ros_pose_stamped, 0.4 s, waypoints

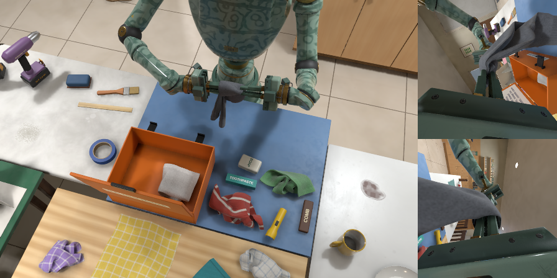R 422 45 318, 0 99 14, -26 -14 96, 3. L 424 105 330, 1 -99 -14, 58 12 -81, 7. Base. Camera 1177 200 1368, -46 -14 -88, -25 97 -2
right_pose: {position: {x: 0.4218, y: 0.0451, z: 0.3179}, orientation: {x: -0.086, y: 0.650, z: 0.748, w: 0.097}}
right_gripper: {position: 0.0032}
left_pose: {position: {x: 0.4241, y: 0.1053, z: 0.3297}, orientation: {x: 0.226, y: 0.722, z: -0.623, w: 0.200}}
left_gripper: {position: 0.0074}
base: {forward: 0.0000, left: 0.0000, turn_left: 0.000}

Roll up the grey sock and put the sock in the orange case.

right_pose: {position: {x: 0.4217, y: 0.0450, z: 0.3180}, orientation: {x: -0.086, y: 0.650, z: 0.749, w: 0.097}}
right_gripper: {position: 0.0044}
left_pose: {position: {x: 0.4240, y: 0.1054, z: 0.3298}, orientation: {x: 0.226, y: 0.722, z: -0.623, w: 0.200}}
left_gripper: {position: 0.0079}
base: {forward: -0.0002, left: -0.0001, turn_left: 0.000}
